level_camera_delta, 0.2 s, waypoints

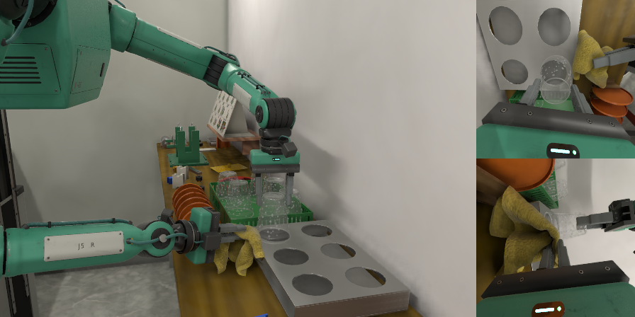R 4 367 804, 82 17 55, 14 -99 10, 8. L 87 311 866, 1 100 0, -100 1 -7, 59. Base. Camera 452, 0 23 97, 100 0 0

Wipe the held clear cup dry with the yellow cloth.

R514500509500500500497 L500500500500500500498 B500500500
